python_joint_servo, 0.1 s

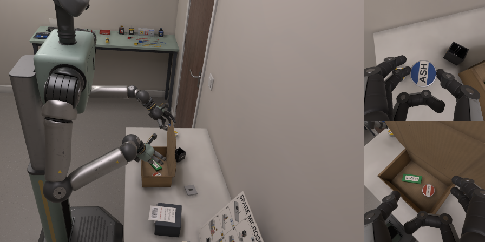R joints -9 31 -16 128 -56 -48 141, 418 -90 168, 46 45 -76, 69 -72 -1, 96, tips 0 -56 145, 23 58 146, 0 58 147, -23 -22 97. L joints -13 16 4 112 -37 -44 113, 528 225 125, 68 -24 -69, -37 -93 -4, 45, tips 0 31 145, 23 -42 147, 0 -32 149, -23 22 97. Torso joints 941. Base. Camera 314 -1155 1158, 17 80 -58, 99 -12 12
right.servo_j([-0.152, 0.534, -0.276, 2.241, -0.984, -0.842, 2.466])
right.gripper.move(0.096)
right.move_thumb(0.000, -0.056, 0.145)
right.move_index(0.023, 0.058, 0.146)
right.move_middle(0.000, 0.058, 0.147)
right.move_ring(-0.023, -0.022, 0.097)
left.servo_j([-0.232, 0.280, 0.065, 1.962, -0.641, -0.774, 1.980])
left.gripper.move(0.045)
left.move_thumb(0.000, 0.031, 0.145)
left.move_index(0.023, -0.042, 0.147)
left.move_middle(0.000, -0.032, 0.149)
left.move_ring(-0.023, 0.022, 0.097)
torso.move(0.941)
base.move(0.000, 0.000, 0.000)

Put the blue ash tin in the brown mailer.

right.servo_j([-0.119, 0.668, -0.133, 2.210, -1.109, -0.537, 2.495])
right.move_thumb(0.000, -0.057, 0.145)
right.move_middle(0.000, 0.058, 0.146)
left.servo_j([-0.348, 0.297, 0.062, 2.082, -0.679, -0.738, 1.985])
left.gripper.move(0.031)
left.move_thumb(0.000, 0.021, 0.143)
left.move_index(0.023, -0.041, 0.147)
left.move_middle(0.000, -0.020, 0.147)
left.move_ring(-0.023, 0.021, 0.097)
